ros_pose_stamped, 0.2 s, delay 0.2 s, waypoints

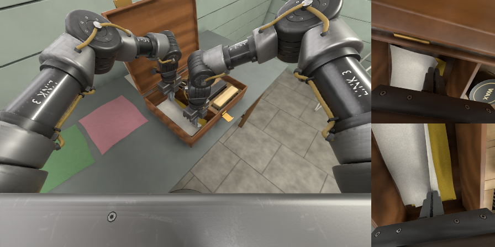R 482 -44 40, 0 0 -100, 71 -70 0, 2. L 629 74 39, 0 0 -100, 71 -70 0, 2. Base. Head 0 57. Camera 120 0 584, 54 0 -84, 0 -100 0
right_pose: {position: {x: 0.4821, y: -0.0438, z: 0.0399}, orientation: {x: 0.923, y: 0.385, z: 0.001, w: 0.000}}
right_gripper: {position: 0.0024}
left_pose: {position: {x: 0.6291, y: 0.0737, z: 0.0392}, orientation: {x: 0.923, y: 0.386, z: -0.001, w: 0.001}}
left_gripper: {position: 0.0024}
base: {forward: 0.0000, left: 0.0000, turn_left: 0.000}
head: {pan: 0.001, tilt: 0.999}

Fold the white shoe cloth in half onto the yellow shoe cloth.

right_pose: {position: {x: 0.4856, y: -0.0476, z: 0.0344}, orientation: {x: 0.923, y: 0.384, z: 0.003, w: -0.003}}
right_gripper: {position: 0.0016}
left_pose: {position: {x: 0.6351, y: 0.0677, z: 0.0312}, orientation: {x: 0.923, y: 0.385, z: 0.001, w: 0.001}}
left_gripper: {position: 0.0019}
base: {forward: 0.0000, left: 0.0000, turn_left: -0.001}
